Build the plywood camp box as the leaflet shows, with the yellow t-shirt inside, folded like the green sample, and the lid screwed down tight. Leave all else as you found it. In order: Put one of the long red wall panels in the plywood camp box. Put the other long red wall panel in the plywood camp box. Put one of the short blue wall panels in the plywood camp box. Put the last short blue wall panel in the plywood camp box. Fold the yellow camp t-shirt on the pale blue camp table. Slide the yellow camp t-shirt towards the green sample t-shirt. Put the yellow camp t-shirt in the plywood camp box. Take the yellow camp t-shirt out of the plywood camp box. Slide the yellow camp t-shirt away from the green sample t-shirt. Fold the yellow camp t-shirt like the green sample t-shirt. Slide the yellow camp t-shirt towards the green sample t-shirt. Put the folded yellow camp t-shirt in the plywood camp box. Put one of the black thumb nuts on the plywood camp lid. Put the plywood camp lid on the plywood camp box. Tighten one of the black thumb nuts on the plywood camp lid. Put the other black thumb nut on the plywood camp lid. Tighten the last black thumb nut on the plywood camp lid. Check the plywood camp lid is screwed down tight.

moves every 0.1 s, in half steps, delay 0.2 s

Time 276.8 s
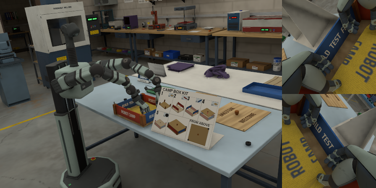C520 R488691665496598520583515446027t513520604i518559605m504559605r490559602e418599645 L513691687481598507459486590027t513480605i517441605m503441605r490441602e459615745

R496508500
hold
hold
Ri500499500 L494504503t500499500m500501500r500501500
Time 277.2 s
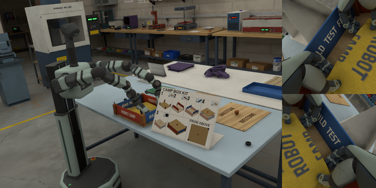C520 R488696665496598520583514446026t513520604i518559605m504559605r490559602e419603646 L513696686482598506458486590027t513480605i517441605m503441605r490441602e459618744

R496500500t500503500i500496500m500496500r500496500 L495504505t500495500i500503500m500504500r500504500
R494500503t500504500i500495500m500495500 L495502505t500494500i500504500m500505500r500505500
R494500503i500495500r500496500 L495502505i500504500m500505500r500505500
R494500503t500503500i500495500m500495500r500496500 L495504505t500494500i500504500m500505500r500505500
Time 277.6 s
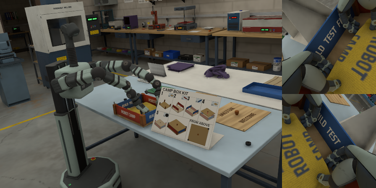C520 R488696665496598520583514446025t513521604i518558605m504558605r490558602e419603646 L513696687482598506459486590025t512480605i517441605m503442605r490442602e459618744

Rt500503501i500495500m500495500r500496500 L495504505t500494500i500504500m500505500r500505500
R496502500i500494500m500495500r500496500 L495504505t500494500i500505500m500505500r500505500
R494502503t500504500i500494500m500495500r500496500 L495504505i500505500m500506500r500506500
Rt500506500i500494500m500495500r500496500 L493504507t500498499i500505500m500506500r500506500
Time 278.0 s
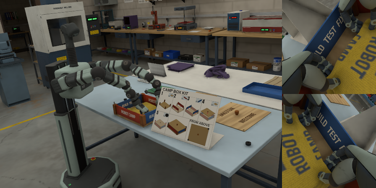C520 R487696666496598520583514446015t513524604i518552606m504552605r490553602e419602646 L513696687482598506458486590017t512476605i518446605m503448606r490449602e459618745

R494502503t500506500i500493500m500495500r500496500 Li500506500m500506500r500506500
Rt500506500i500492499m500494500r500495500 Li500506500m500506499r500506500
Rt500508499i500492498m500494500r500495500 Li500507499m500507499r500506500
Rt500506499i500492497m500494499r500495500 Li500508499m500507499
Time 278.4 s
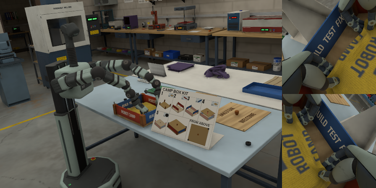C520 R486696666496598520583514446007t513527605i518547606m504547606r490548602e419602646 L513695688482598506459486590010t512474605i518450606m503454606r490456603e459617746

Ri499496499m500495499r500495500 Li500507498
Rt500514496i499492497m500496498r500494500 Li500507498
Rt501523492i498488495m500494496 Lt501491498i499504498
Rt502528488i498485493m501492495 Lt501483495i499508497m501505497
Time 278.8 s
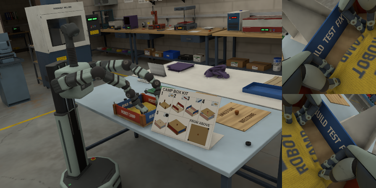C520 R486696666496598520583514446003t513527606i518542605m503543606r490542602e419602646 L513696688482598506459487590007t512477605i518456606m503459606r489461603e459617746

Lt502475492i498512495m501507496
Rt502527489 Lt503475491i498513494
hold
Li500514494m500509495
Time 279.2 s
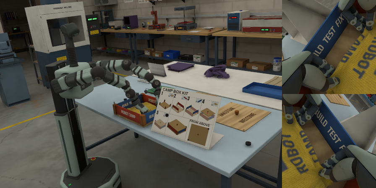C520 R486696666496598520583514446000t513530605i518542606m504543606r489539603e419602646 L512696688482598506459486590003t513474604i518457606m504459606r489461603e459617746

Lt502477491
R496502500 L497502504
R496492500 L495494505
R496482500 L495484507t501475491
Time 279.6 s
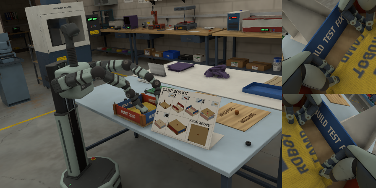C520 R486696666496598520583514446000t513530606i518543606m504543606r489538602e419602646 L512696688482598506459486590002t514473605i519458605m502460606r489461603e459617746

R494466503498500498500 L493468507
R493454505 L491456507i495513494
R491450507498500498500 L489450509t501475490
R489452507498500496500 L489450511498500498500
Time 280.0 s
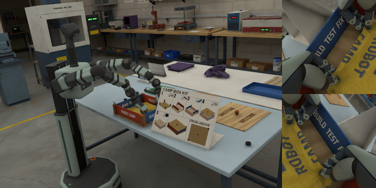C520 R486692666496598519583514446000t513530606i517543606m504543606r489538602e418599646 L512692689481598507459486590001t514473605i521459605m502459606r489461603e460614748

R489452507498500496500 L489450511496500498500t501475490e499474528
R489452509498500496500 L489452511496500498500i496514493e500482530
R489454509498500496500 L489452509496500497500e497478529
R489454509497500494500 L489454509496500497500
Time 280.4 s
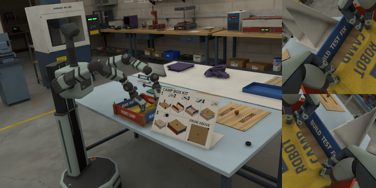C520 R484682668498598518583511446000t513530605i517543606m504543606r489538602e416591646 L510682691482598505458488590001t514473605i520459605m502459606r489461603e459606755

R489462507498502496500 L489462509496498498500
R491474505498502498500 L491472505
R494486503 L494486503
hold
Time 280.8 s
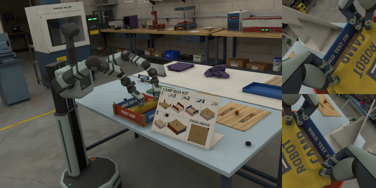C520 R482673670502599516583507445000t513530605i517543606m504543606r489538602e413584647 L508673693484599501458492590001t513472605i518458605m502459606r489461603e459601761

hold
hold
hold
hold
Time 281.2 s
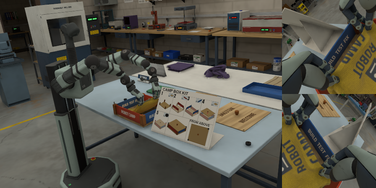C520 R482671671502599515583507445000t513530605i517543606m504543606r489538602e412583648 L508671693484599501457492590001t513472605i518458605m502459606r489461603e458600762

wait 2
R494486503500500498500 L494486503498500498500
R491472507 L491472507
R485458512498500498500 L487456512498500498500
R482448516498500496500e486476504 L484446514498500498500
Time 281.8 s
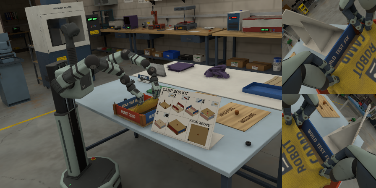C520 R482670671502599515583506445000t513530605i517543606m504543606r489538602e412583648 L508670694484599500457493590001t513472605i518458605m502459606r489461603e458599763

R482444516 L482444518496500498500
R484442514498500496500 L482444516496500498500
R484444516 L484444516496500498500
R482444516498502498500 L482442516
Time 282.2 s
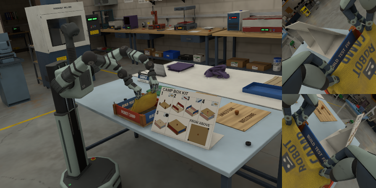C520 R479659674504599514583504445000t513530605i517543606m504543606r489538602e408577649 L505659697486599498457496590001t513472605i518458605m501459606r489461603e456593769

R482444516500502496500 L482442516498500498500
R482442514498500496500 L482442514496500498500
R483442512 L483442512496498498500
R487442510498500496500 L487442512498498498500
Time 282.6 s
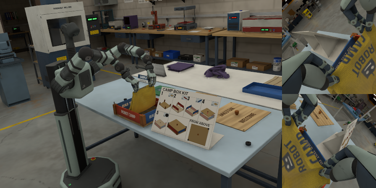C520 R476647678507599512583501444000t513530605i517543606m504543606r489538602e403570651 L502647701487599495457499590001t513472605i518458605m501459606r489461603e452587776

R489440507 L489442509498498498500
R490442503498498498500 L489442507498498498500
R490440503498498496500 L489438505498498498500e489486505
R490440503500498496500 L491438505498498498500e488486503
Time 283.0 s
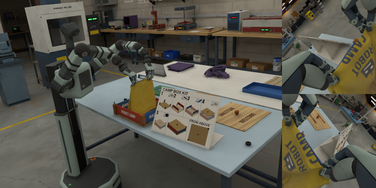C520 R474634680509599511583499444000t513530605i517543606m504543606r489538602e398564653 L499634703488599492456502590001t513472605i518458605m501459606r489461603e448582780

R492440501500498496500 L491440505496498498500
R494442499498496498500 L489442505496496498500
R497452494498492498500 L486450504498490498500
R501462490498486496500 L482460502498484498500
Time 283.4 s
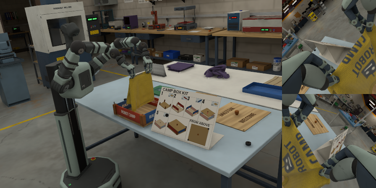C520 R473621681511599510584496446000t513530605i517543606m504543606r489538602e392559655 L498621704489599490454505589001t513472605i518458605m501459606r489461603e445578782

R504470483500478496500 L482470498498478498500
R508478481500474498500 L484478498500472498500
R508482479500472498500 L481482496500470498500
R509482477500470498500 L482482498498470498500
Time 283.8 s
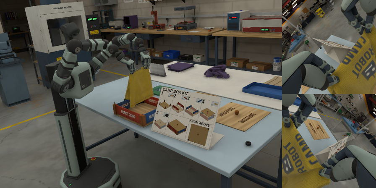C520 R474614679512599510590493457000t513530605i517543606m504543606r489538602e388557651 L495614705492599486443507582001t513472605i518458605m501459606r489461603e441574784

R510484479500470498500 L480482498498470498500
R510484479500472498500 L480482498500472498500
R506486481500476498500 L484486498500476498500
R502490486500484498500 L488490497500482498500
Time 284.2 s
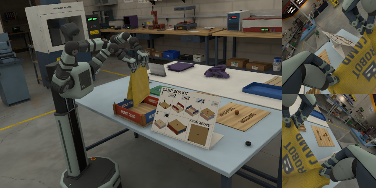C520 R476610675511599512597492478000t513530605i517543606m504543606r490538602e386558643 L492610705497599484426508567001t512472605i518458605m501459606r489461603e438571786

R501494494500492498500 L492494499500492500500
hold
R498498500
hold
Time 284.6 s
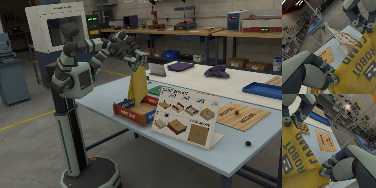C520 R477608672511599513599491488000t513530605i517543606m504543606r490538602e385559638 L490608704499599483419509558001t512472605i518458605m501459606r489461603e436569785

hold
hold
hold
hold
hold
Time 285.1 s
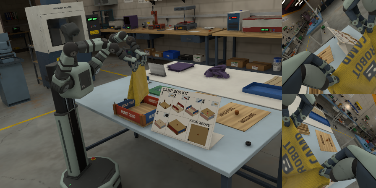C520 R477608672511599513599491488000t513530605i517543606m504543606r490538602e385559638 L490608704499599484420509559001t512472605i518458605m501459606r489461603e436569785

hold
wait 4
B500500501
B499501506
B498503515
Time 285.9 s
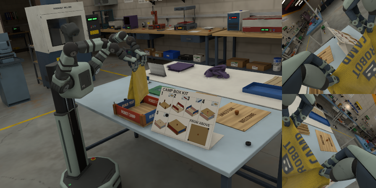C520 R477608672511599513599491488000t513530605i517543606m504543606r490538602e385559638 L490608704499599484420509559001t512472605i518458605m501459606r489461603e436569785

B497505524
B496507533
B495509541
B494510549
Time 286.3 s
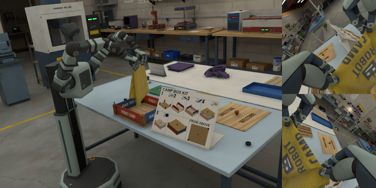C520 R479609680510599513599491493000t513530605i517543606m504543606r490538602e388559641 L490608713500599484417509554001t512472605i518458605m501459606r489461603e432569790

B493512557
B492513563
B490514569
B490514573
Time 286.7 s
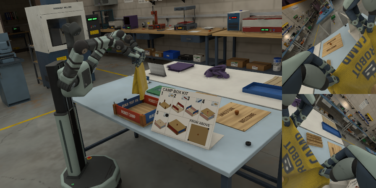C520 R482609706508599515599491509000t513530605i517543606m504543606r490538602e397559652 L488608740502599484409509541001t512472605i518458605m501459606r489461603e420569806

B490515577
L496498498 B490516579
B489516581
B489516582
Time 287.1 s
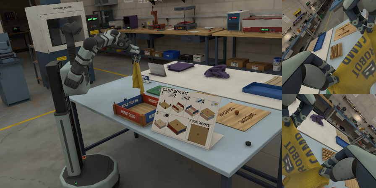C520 R479608743504599516595491531000t514530605i517543606m504543606r490538602e409558671 L477608778506599485402509519001t512472605i518458605m501459606r489461603e397569826

B489516582
B489516580
B490515576
B491515571
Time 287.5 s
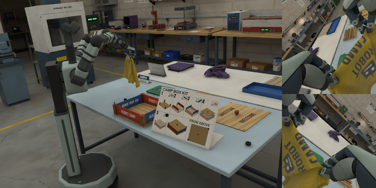C520 R467609782500599516584491553000t514530605i517543606m504542606r490538602e416559694 L456609815509599486401509495001t512472605i518458605m501459606r489461603e367569842

B491514567
L500498496500498500500 B492512561
B493511556
B494510548
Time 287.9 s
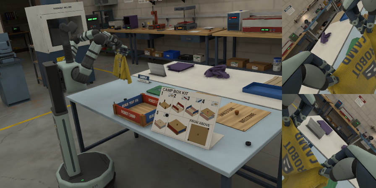C520 R448609813497599516571491570000t514531605i517543606m504542606r490538602e417559716 L431609842512599489404509474001t512472605i518458605m501459606r489461603e337569850

B495508540
B496506531
B497505523
B498503513
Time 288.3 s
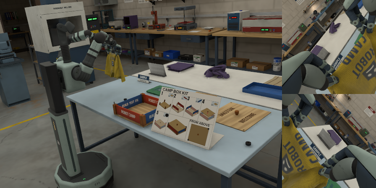C520 R433608830495599516561491579000t514531605i517543606m504542605r490538602e416559731 L412608857514599490409509460001t511472605i518458605m501459606r489461603e316569851

hold
hold
B500500500
hold
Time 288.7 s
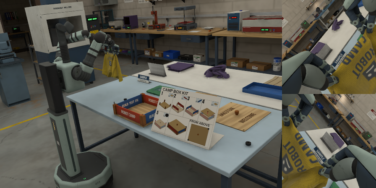C520 R429608833494599515558491581000t515531605i517543606m504542605r490538602e415559736 L407608860514599491410509457001t511472605i518458605m501459606r489461603e310569851

hold
hold
hold
hold
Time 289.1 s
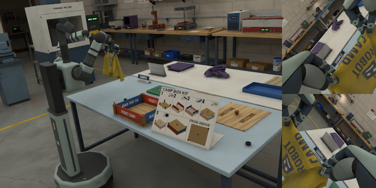C520 R429608833494599515558491581000t515531605i517543606m504542605r490538602e415559736 L407608860514599491410509457001t511472605i518458605m501459606r489461603e310569851

hold
hold
hold
hold
